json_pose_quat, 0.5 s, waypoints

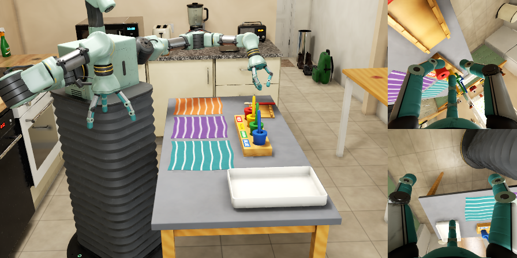R 342 -248 252, 0 0 -100, 0 100 0, 142, tips 0 -82 147, 71 41 147, -71 41 147. L 470 597 154, 50 -31 -81, 77 59 25, 34, tips 0 25 147, 22 -13 147, -22 -13 147. Base. Camera 1314 -1033 739, -56 72 -41, 80 60 -3
{"right": {"position": [0.342, -0.248, 0.252], "rotation": [0.001, 0.000, -1.000, 0.001], "gripper": 0.142, "thumb": [0.000, -0.082, 0.147], "index": [0.071, 0.041, 0.147], "middle": [-0.071, 0.041, 0.147]}, "left": {"position": [0.470, 0.597, 0.154], "rotation": [0.307, 0.451, 0.838, -0.018], "gripper": 0.034, "thumb": [0.000, 0.025, 0.147], "index": [0.022, -0.013, 0.147], "middle": [-0.022, -0.013, 0.147]}, "base": [0.000, 0.000, 0.000]}

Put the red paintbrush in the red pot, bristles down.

{"left": {"position": [0.430, 0.673, 0.112], "rotation": [0.072, 0.293, 0.953, -0.002], "middle": [-0.022, -0.012, 0.147]}}
